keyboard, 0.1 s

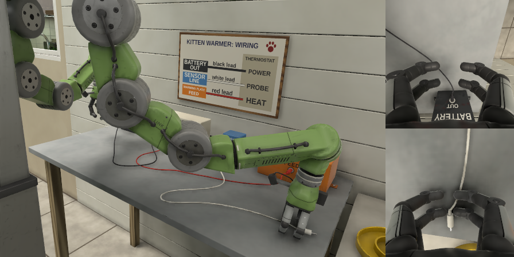R 276 467 639, -13 99 6, 40 0 92, 16, tips 18 -17 130, 18 15 129, -18 14 129, -18 -14 129. L -389 363 1240, 1 100 1, -77 0 64, 34, tips 18 25 130, 18 -25 131, -18 -25 131, -18 25 131. Base. Camera 466, 1 30 95, 100 -5 0

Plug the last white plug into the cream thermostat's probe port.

R> x4 thumb 0 3 1 index 0 -3 0 middle 0 -3 0 ring 0 3 0 L> x1
